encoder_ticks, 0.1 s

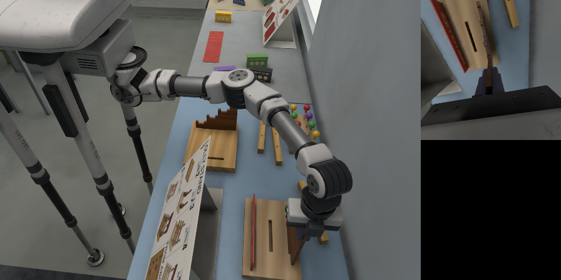R joints 3 101 92 59 79 93 24, 790 -355 185, 0 0 -100, 100 7 0, 8. Torso joints 679. Base. Camera 632 -722 856, -13 69 -71, 98 18 -1
2081,3199,3097,2722,2951,3111,2321,8,679,0,0,2048

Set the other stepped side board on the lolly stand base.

2079,3228,3083,2715,2934,3140,2312,0,679,0,0,2048
